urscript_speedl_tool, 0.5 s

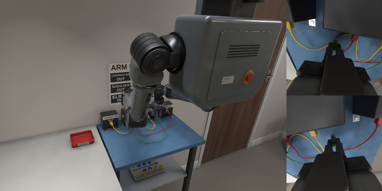R 135 668 1138, 0 100 -1, 90 0 43, 15. L -47 668 1051, 0 100 0, 90 1 43, 15. Base. Camera 723, 2 40 91, 100 -5 0

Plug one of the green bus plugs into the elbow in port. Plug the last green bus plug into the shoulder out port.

speedl(in_tool([0.035, -0.002, 0.005, 0.00, 0.00, 0.00]), a=5) # right
rq_move(255) # right
speedl(in_tool([0.035, -0.001, 0.006, 0.00, 0.00, 0.00]), a=5) # left
rq_move(255) # left
set_base([0.000, 0.000, 0.000])
